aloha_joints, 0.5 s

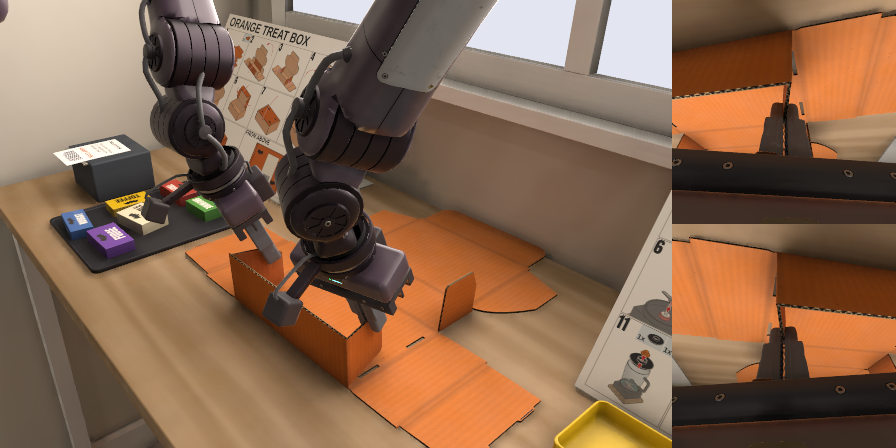R joints 87 30 -147 110 -15 -40 -45, 412 -146 67, 43 10 -90, -28 96 -2, 2. L joints 89 4 -146 103 -30 -37 -13, 406 51 64, 41 -9 -91, 24 97 2, 2. Torso joints 903. Base. Camera 38 -542 471, 56 69 -47, 78 -63 0
[1.551, 0.073, -2.550, 1.801, -0.526, -0.645, -0.226, 0.02, 1.521, 0.523, -2.561, 1.912, -0.270, -0.702, -0.786, 0.02, 0.903, 0.000, 0.000, 0.000]

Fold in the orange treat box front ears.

[1.538, 0.216, -2.563, 1.817, -0.193, -0.426, -1.329, 0.00, 1.457, 0.664, -2.468, 1.884, -0.198, -0.357, -1.800, 0.00, 0.903, 0.000, 0.000, 0.000]
